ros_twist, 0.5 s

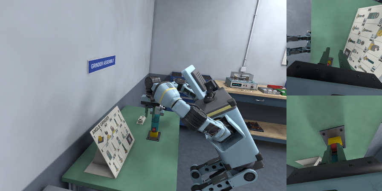R 514 -53 89, 0 37 -93, -100 1 0, 17. L 522 311 311, 0 0 -100, 100 -2 0, 29. Base. Camera 393 1324 755, 17 -94 -30, -98 -19 7

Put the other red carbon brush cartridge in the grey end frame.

right_twist: {linear: {x: -0.001, y: -0.008, z: 0.026}, angular: {x: 0.00, y: 0.00, z: 0.01}}
right_gripper: {position: 0.029}
left_twist: {linear: {x: 0.000, y: 0.000, z: 0.000}, angular: {x: 0.00, y: 0.00, z: 0.00}}
left_gripper: {position: 0.029}
cmd_vel: {linear: {x: 0.000, y: 0.000}, angular: {z: 0.000}}
